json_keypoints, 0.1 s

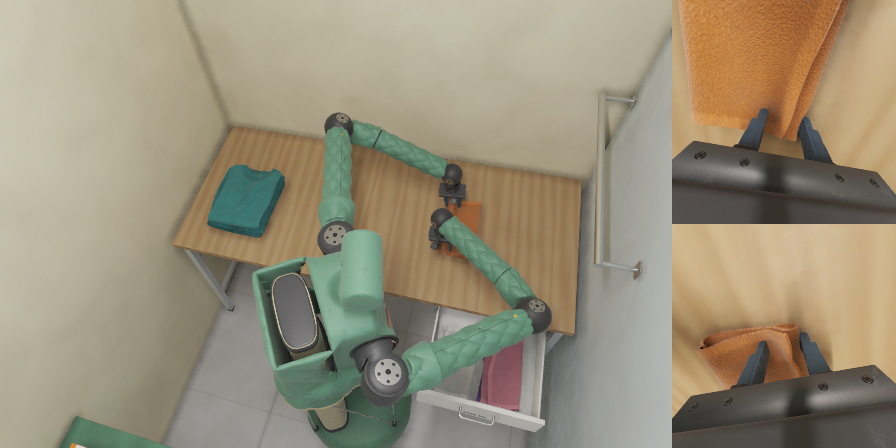R 521 310 838, 10 -7 -99, -84 53 -12, 44. L 642 502 837, 11 -7 -99, -84 52 -13, 44. Base. Camera -29 -617 2698, 7 54 -84, 96 -27 -10
{"right": {"points": [508.6, 318.3, 957.0, 547.5, 293.4, 841.8, 494.1, 326.9, 834.0]}, "left": {"points": [629.3, 509.8, 956.4, 615.4, 518.5, 833.3, 669.4, 484.8, 841.6]}, "base": [0.0, 0.0, 0.000]}

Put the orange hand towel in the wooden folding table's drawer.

{"right": {"points": [511.5, 315.5, 955.7, 545.9, 294.1, 839.6, 500.8, 322.4, 833.4]}, "left": {"points": [633.3, 507.3, 954.8, 622.3, 514.0, 832.5, 667.9, 485.5, 838.8]}}
